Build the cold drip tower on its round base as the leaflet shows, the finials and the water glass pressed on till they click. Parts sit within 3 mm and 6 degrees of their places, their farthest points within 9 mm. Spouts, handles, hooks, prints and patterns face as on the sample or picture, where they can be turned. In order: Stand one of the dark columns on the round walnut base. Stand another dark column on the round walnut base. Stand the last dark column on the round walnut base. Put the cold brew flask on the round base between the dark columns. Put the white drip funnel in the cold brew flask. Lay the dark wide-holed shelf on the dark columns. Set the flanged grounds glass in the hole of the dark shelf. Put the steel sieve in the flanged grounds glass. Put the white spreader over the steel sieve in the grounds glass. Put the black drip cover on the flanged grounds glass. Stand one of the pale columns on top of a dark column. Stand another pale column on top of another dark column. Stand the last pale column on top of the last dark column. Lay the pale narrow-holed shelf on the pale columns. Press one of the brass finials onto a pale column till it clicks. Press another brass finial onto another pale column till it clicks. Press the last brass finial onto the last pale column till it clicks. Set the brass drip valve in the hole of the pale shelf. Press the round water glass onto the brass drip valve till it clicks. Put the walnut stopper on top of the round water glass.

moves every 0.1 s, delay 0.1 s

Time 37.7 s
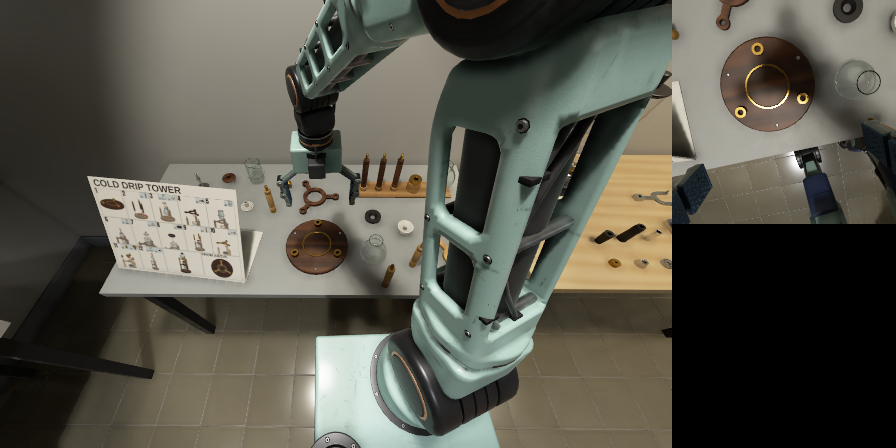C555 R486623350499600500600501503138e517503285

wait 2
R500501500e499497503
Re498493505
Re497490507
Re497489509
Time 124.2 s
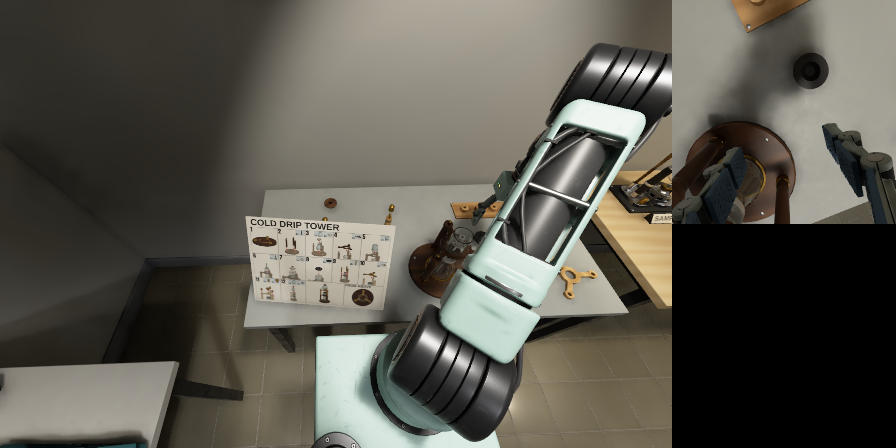C555 R619671369499600499599501485079e574540320

R524546516
R524547516
R523544516
R518534512
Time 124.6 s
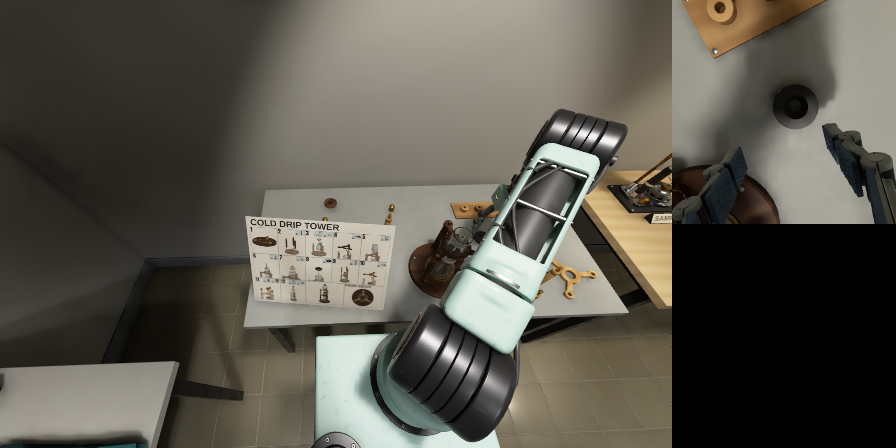C555 R630692376499600499599501485079e582563326

R512525509
R506512505
R502504502
hold
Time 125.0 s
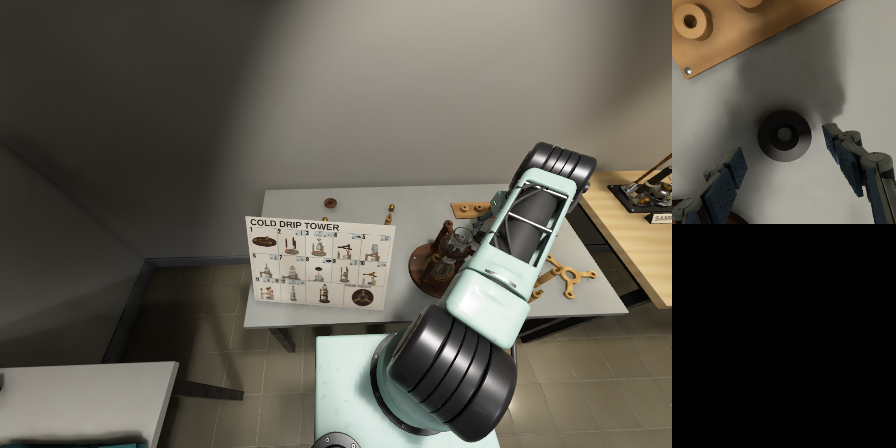C555 R634700379500600500599500485079e585579327

hold
R500509501
R500517501
R500518500
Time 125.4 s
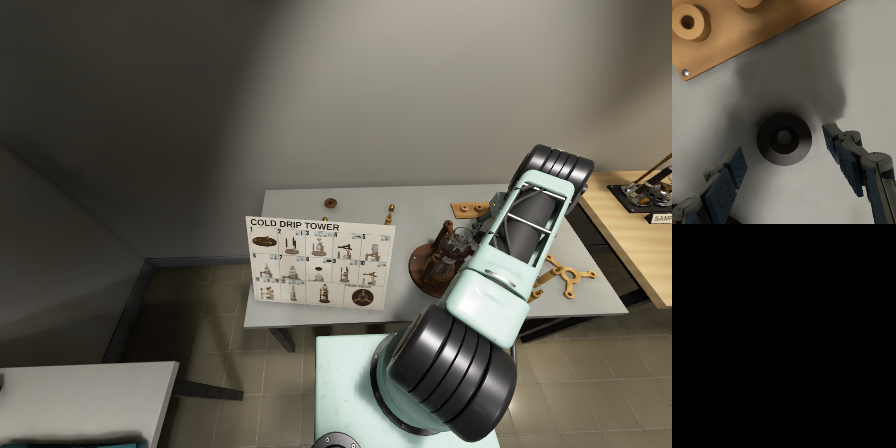C555 R635703380500600500599500485079e586580328

R501514500
R500508500
R500503500
hold
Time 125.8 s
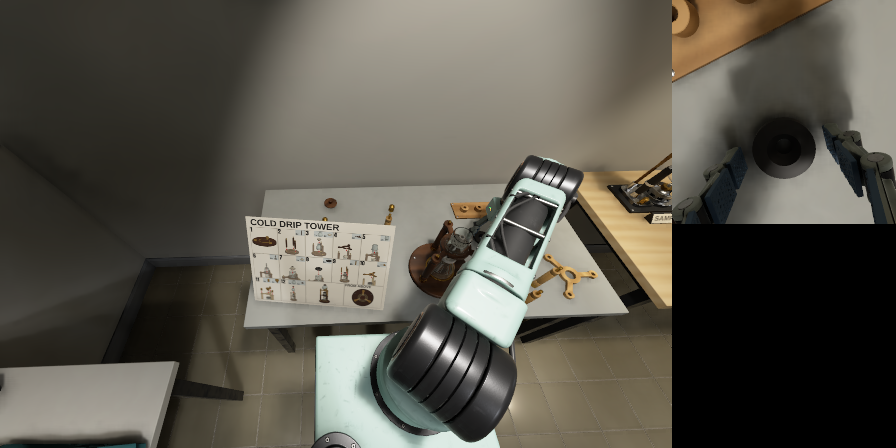C555 R635708380500600500599500485079e586586327

R500500500500500500474
hold
hold
hold
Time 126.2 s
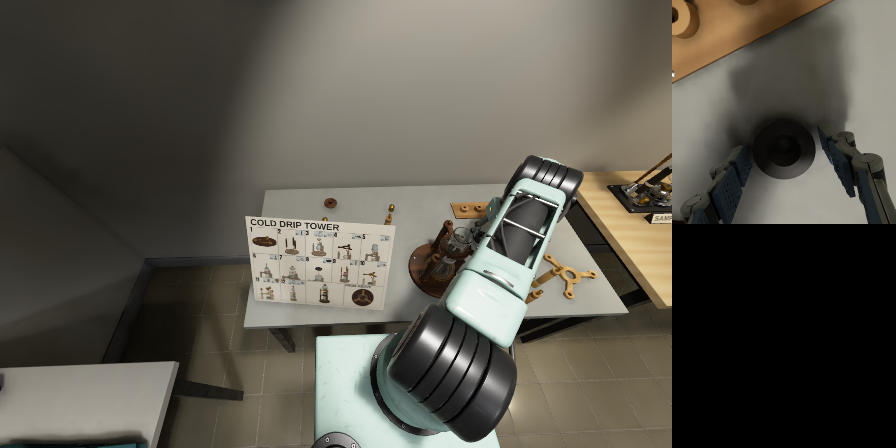C555 R635708380500600500599500485064e586586328

hold
hold
R500499500500500500493
R500497500500500500504
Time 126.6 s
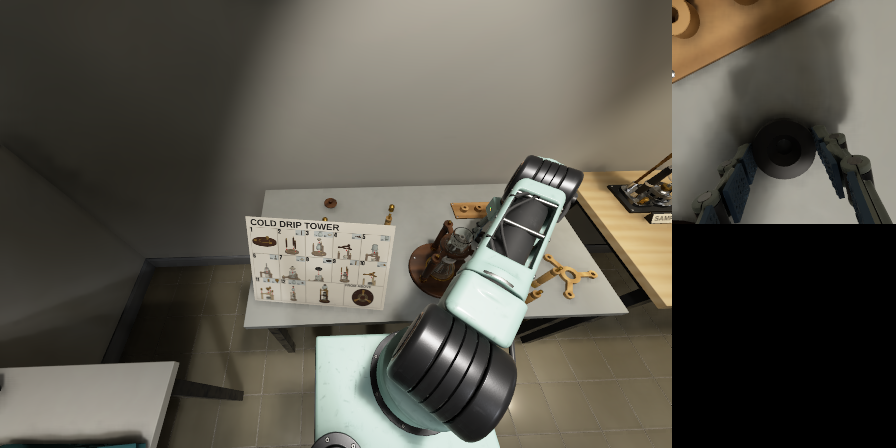C555 R635708380500600500599500485058e586586328

R499493500
R494483496
R488473492
R483463489
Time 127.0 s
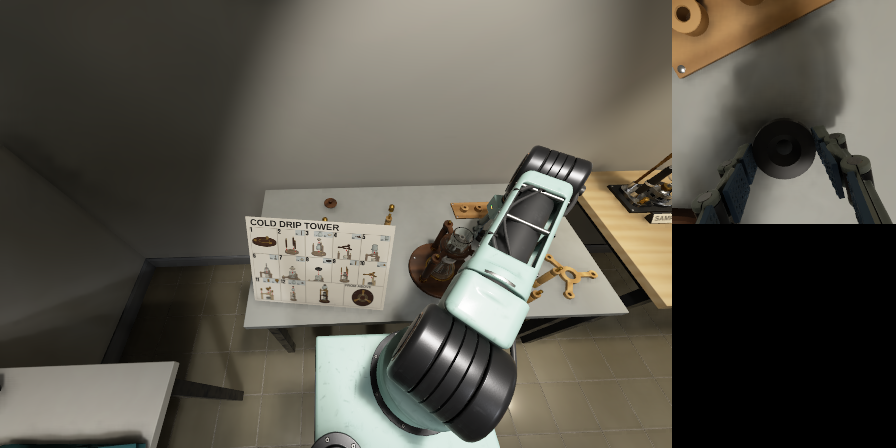C555 R633703379500600501599500485057e585581327

R479458486
R477456485
R476456485
R477458485
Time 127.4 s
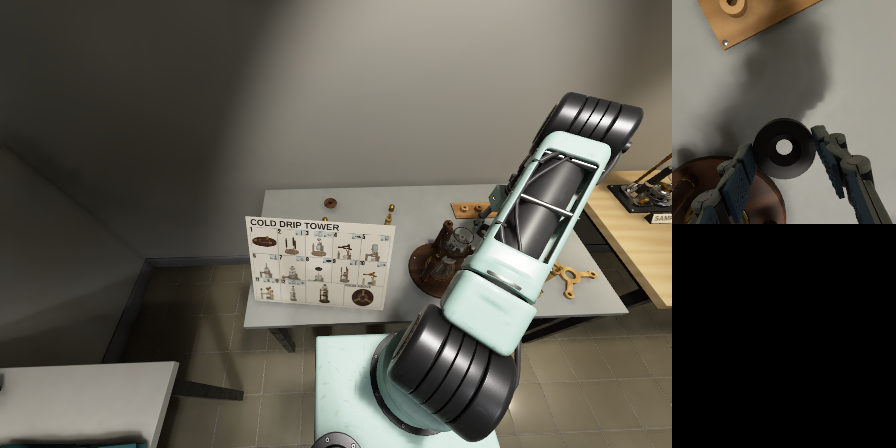C555 R624684373501600501599499485057e580557325

R477456485
R477456485
R478457485
R478456485
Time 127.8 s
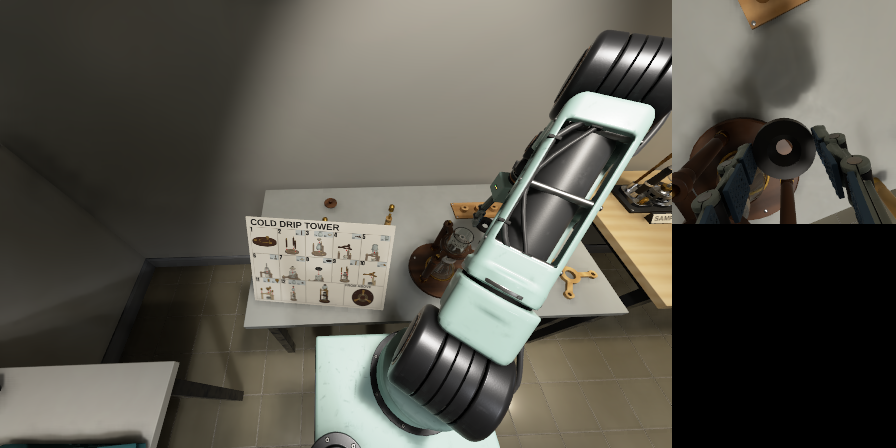C555 R614665366501600501599499485057e572537318

R476457484
R472465482
R469474479
R465488477
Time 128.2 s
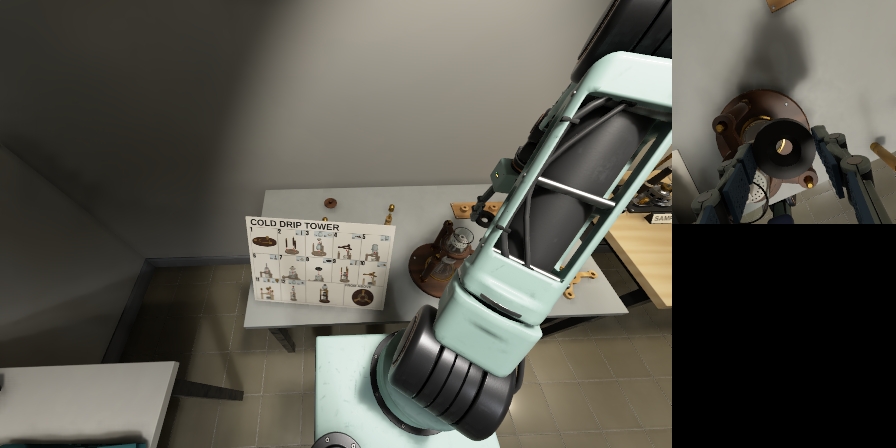C555 R602648359501600501599500485057e561521308

R463500476
R470505481
R480504486
R490502493
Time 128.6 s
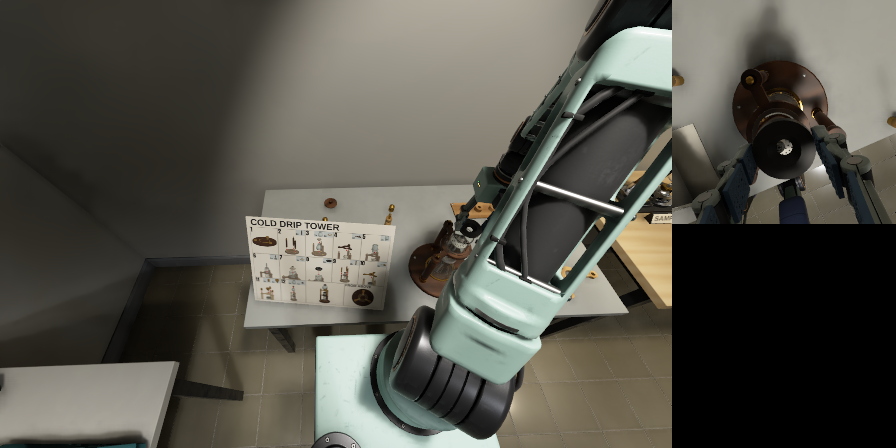C555 R588648349501600501599499485057e553513301

R497501498
hold
hold
R500505501
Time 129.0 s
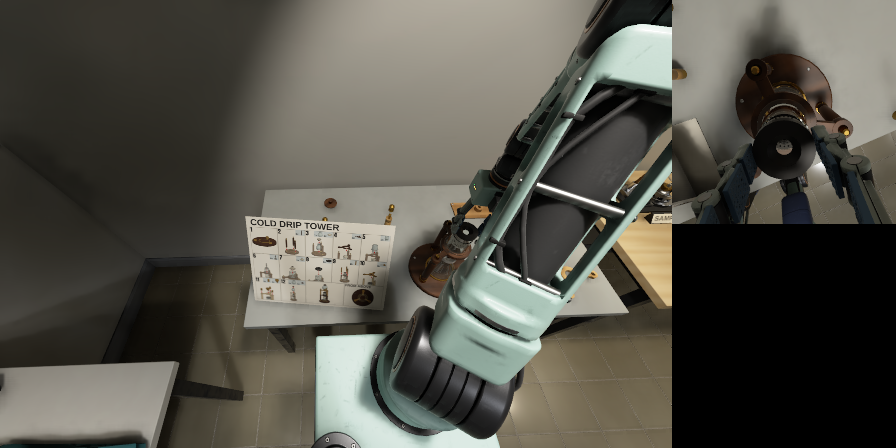C555 R586648348500600500599500485057e552512300

R500509501
R501510500
R500509500
R500505500
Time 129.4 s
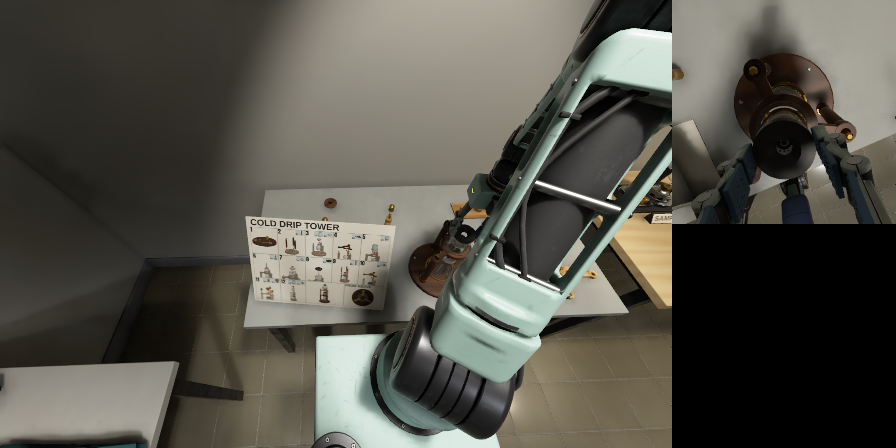C555 R587652348500600500599500485057e553513302

hold
hold
R500501500500500500513
hold
hold
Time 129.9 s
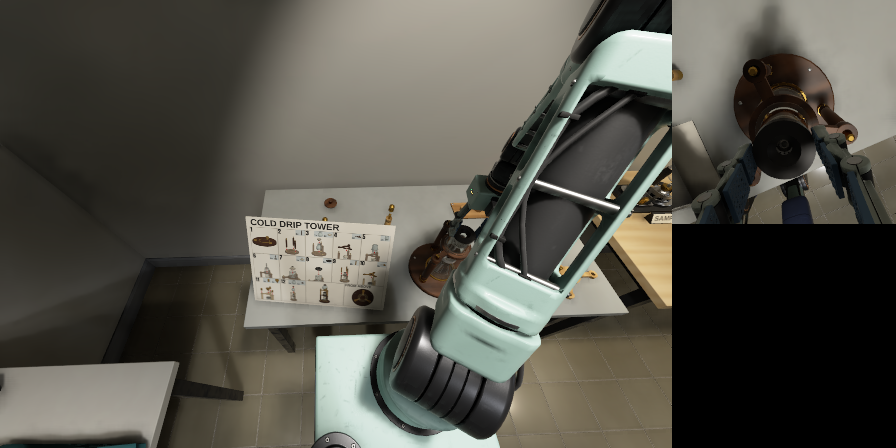C555 R587652349500600500599500485058e553514303

hold
R500494500
R500484500
R494477505
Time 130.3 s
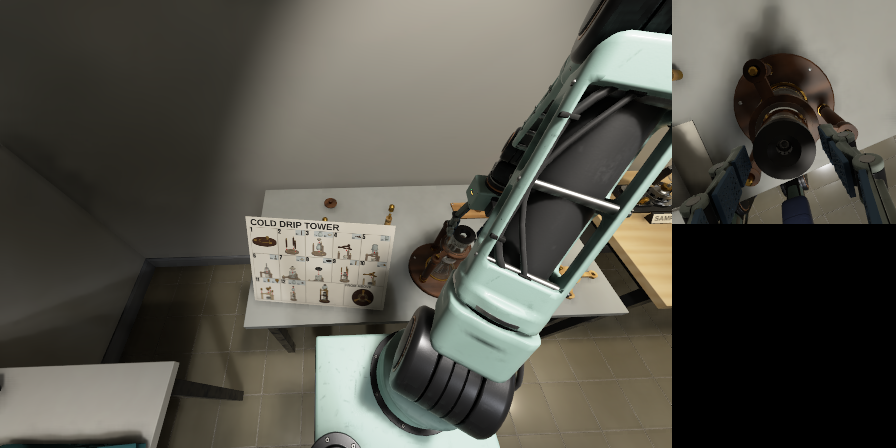C555 R586652348500600500599500485071e553514303

R483476514
R473484523500500500460
R466497528500500500460
R464509529500500500460
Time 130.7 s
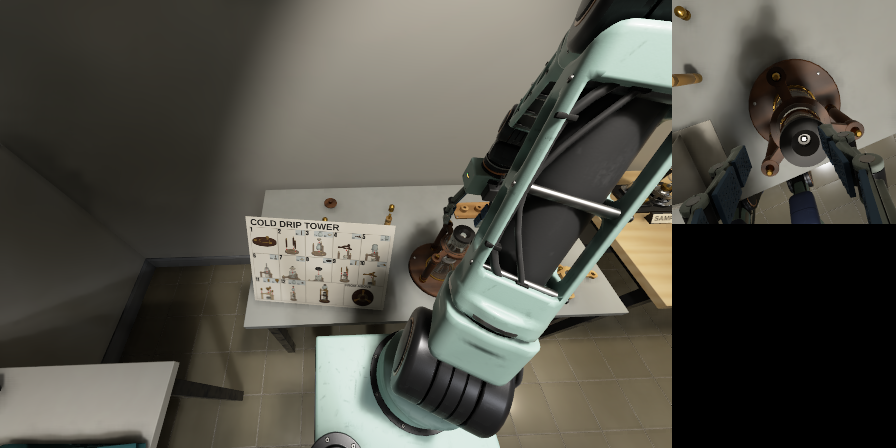C555 R580643354500600501599500485069e548510300

R464516530500500500468
R467522527e487515526
R468527526
R469529525
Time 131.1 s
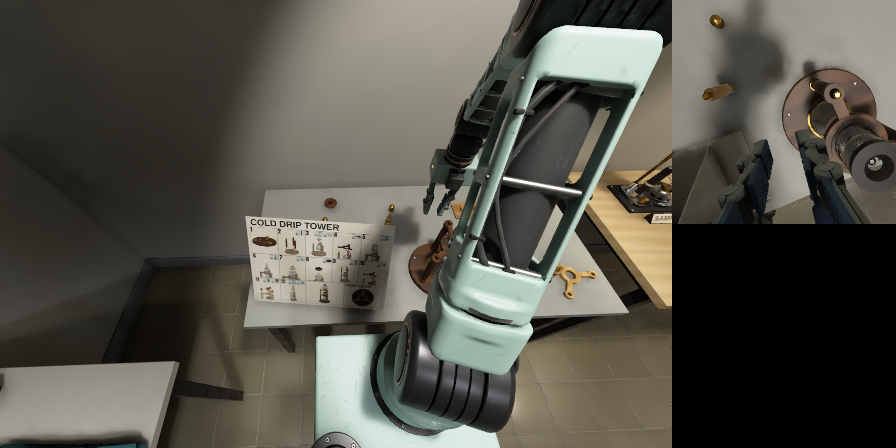C555 R564649367500600500599500485028e542515310

R470529525
R470529525
R472527524
R476523519
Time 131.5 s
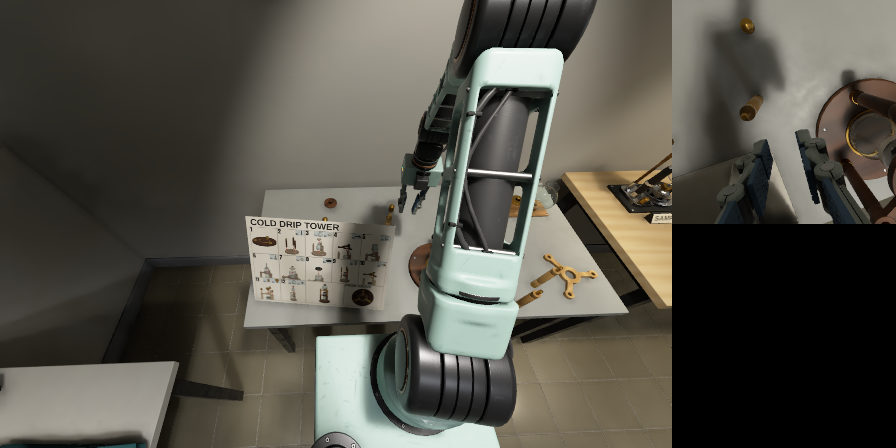C555 R551662378500600500599500485027e536525322

R482518514
R489511509
hold
hold
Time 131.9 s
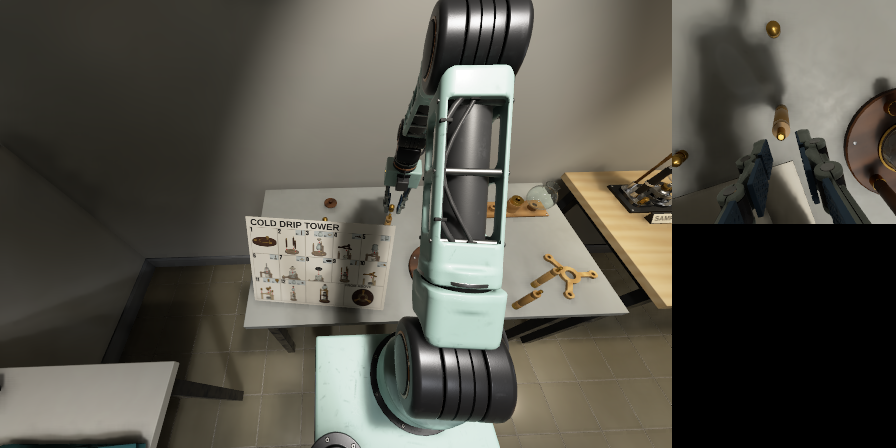C555 R543670384500600500599500485027e532532329

hold
R500500500
R500502500
R500511501
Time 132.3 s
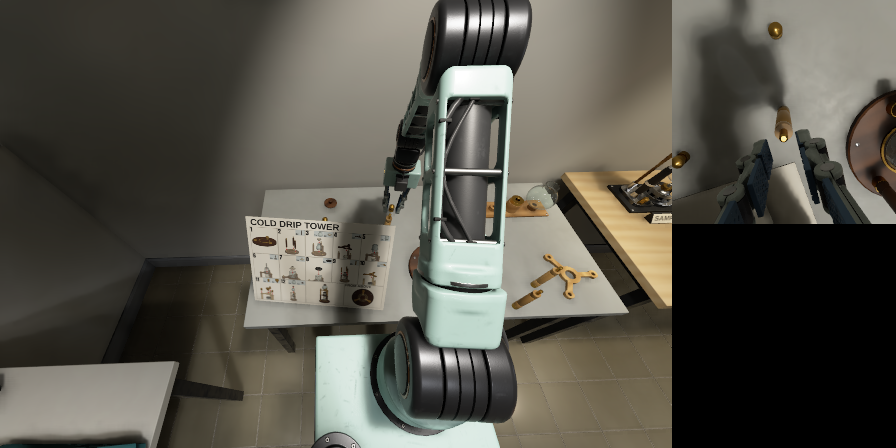C555 R542670385500600500599500485027e532532329

R500521501500500501500
R500524501
R501519500
R500510500
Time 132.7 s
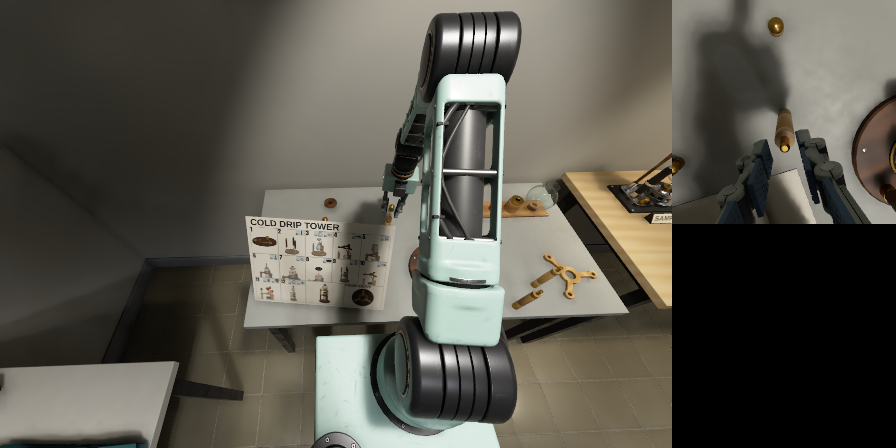C555 R542678385499600500599501485027e534537332

hold
R500500500
R500500499500500500472
R500500500
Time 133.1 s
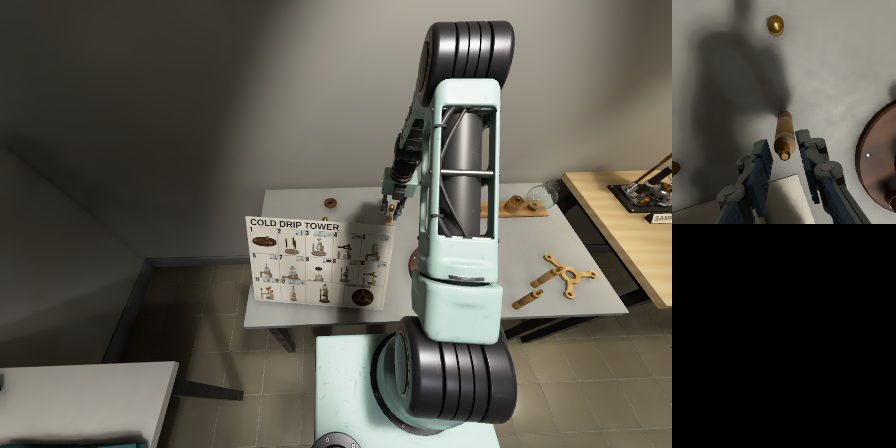C555 R542680385499600500599501485027e534539333

hold
hold
hold
hold
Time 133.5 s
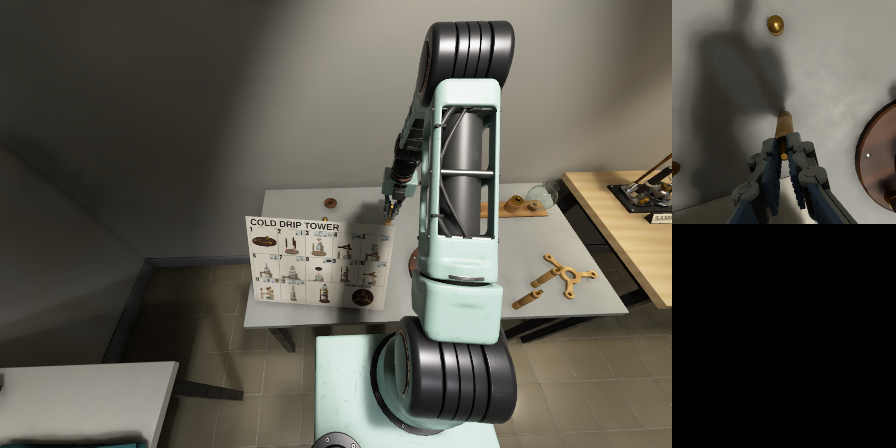C555 R542680385499600500599501485009e534539333

R500499500
R500497500
R502493500
R510484502
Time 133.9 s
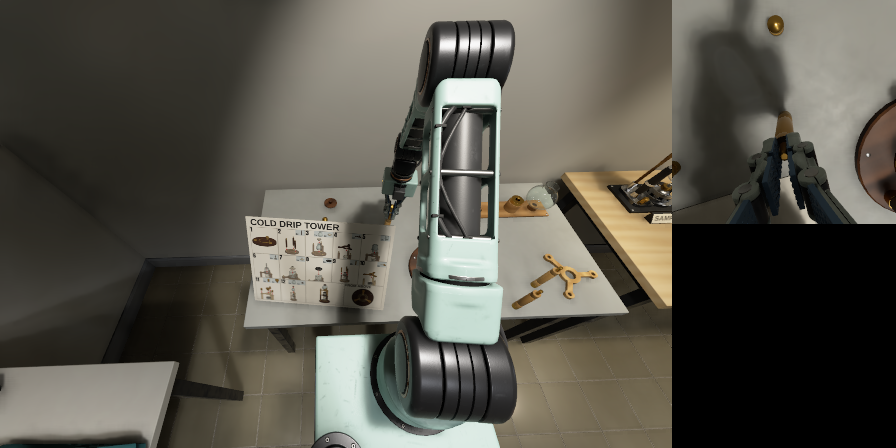C555 R542680385499600500599501485008e534538333

R521476505
R533473507
R542472507
R547472506
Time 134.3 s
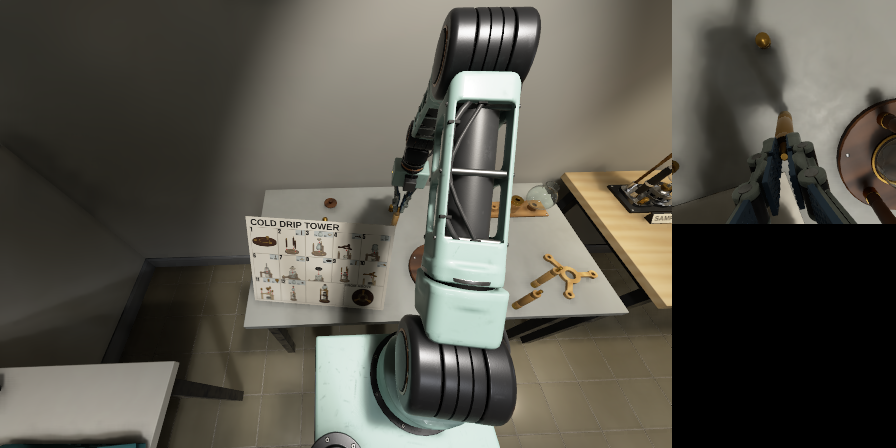C555 R551671387499600500599501485008e538534330

R547473502
R546473498
R546472493
R544472487
